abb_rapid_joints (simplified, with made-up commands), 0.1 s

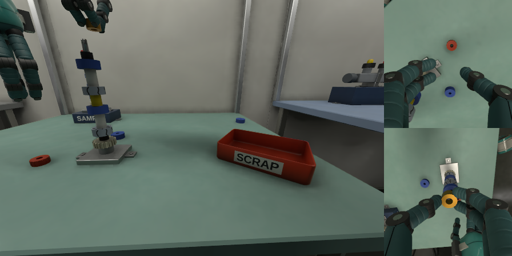R joints 139 32 -76 65 111 -102 -93, 524 44 276, 0 1 -100, -94 35 0, 14, tips 0 -16 145, 12 14 146, -12 16 147. L joints 141 66 -110 97 -64 75 88, 534 182 152, 0 -2 -100, 79 61 -1, 34, tips 0 26 146, 12 -25 147, -12 -25 147. Torso joints 377. Base. Head -19 18. Camera 183 -30 164, 90 -31 -30, -32 -95 0
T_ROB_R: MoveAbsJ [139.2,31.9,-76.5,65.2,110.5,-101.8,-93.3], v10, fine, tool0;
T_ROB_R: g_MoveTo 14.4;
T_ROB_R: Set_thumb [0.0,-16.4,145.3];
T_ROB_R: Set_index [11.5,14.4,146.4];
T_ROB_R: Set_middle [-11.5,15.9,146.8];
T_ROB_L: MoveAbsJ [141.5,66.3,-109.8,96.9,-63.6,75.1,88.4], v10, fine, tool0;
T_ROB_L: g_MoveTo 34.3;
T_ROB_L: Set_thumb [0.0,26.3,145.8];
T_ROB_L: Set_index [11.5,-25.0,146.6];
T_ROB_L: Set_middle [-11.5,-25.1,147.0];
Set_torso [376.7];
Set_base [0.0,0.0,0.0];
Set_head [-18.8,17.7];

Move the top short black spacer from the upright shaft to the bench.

T_ROB_R: MoveAbsJ [134.8,38.7,-76.2,75.7,109.0,-99.2,-91.0], v500, fine, tool0;
T_ROB_R: g_MoveTo 0.2;
T_ROB_R: Set_thumb [0.0,-10.1,143.4];
T_ROB_R: Set_index [11.5,11.3,145.2];
T_ROB_R: Set_middle [-11.5,9.4,144.8];
T_ROB_L: MoveAbsJ [145.1,64.8,-107.4,94.1,-60.6,80.1,90.2], v300, fine, tool0;
T_ROB_L: g_MoveTo 34.0;
T_ROB_L: Set_thumb [0.0,26.2,145.8];
T_ROB_L: Set_index [11.5,-25.4,146.4];
T_ROB_L: Set_middle [-11.5,-25.0,147.0];
Set_base [0.1,0.0,0.0];
Set_head [-18.7,17.7];
